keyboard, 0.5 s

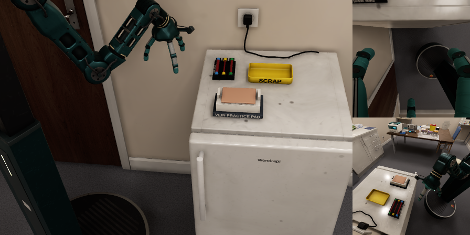R -92 844 1310, 0 100 0, -64 0 -77, 148, tips 0 -84 153, 73 42 153, -73 42 153. Base. Camera 987, -5 66 75, 100 7 0

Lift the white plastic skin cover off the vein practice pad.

> s1 B 42 -2 -5.7
